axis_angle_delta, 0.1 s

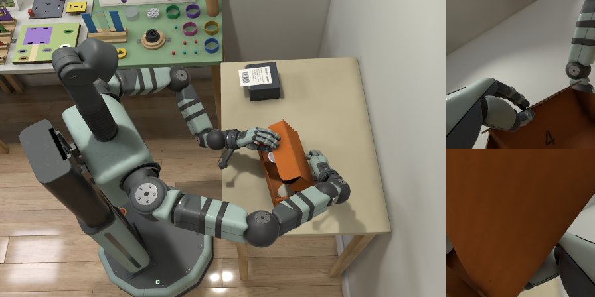R 570 -297 848, 9 26 -96, 32 91 27, 81, tips 13 -9 104, 19 90 104, 3 90 106, -11 90 102. L 467 -209 968, 60 -78 -18, -22 6 -97, 9, tips 15 -32 104, 17 -52 106, 7 -55 108, -13 -59 106. Base. Camera 66 -699 2155, 20 42 -88, 85 -52 -5

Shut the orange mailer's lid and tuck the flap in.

right position: -0.1 0.1 -0.1; rotation: -0.20 -0.12 0.97 0.4; thumb: 0.0 -0.2 -0.1; index: 0.3 0.2 -0.1; middle: 0.0 0.1 0.0; ring: 0.0 0.0 0.0
left position: -1.4 0.2 -1.8; rotation: 0.49 0.73 0.48 4.2; gripper: 3.2; thumb: -0.2 1.6 0.0; index: 0.0 -1.0 -0.1; middle: -0.3 -1.0 -0.4; ring: 0.3 -0.5 -0.5
base: 0.0 0.0 0.0
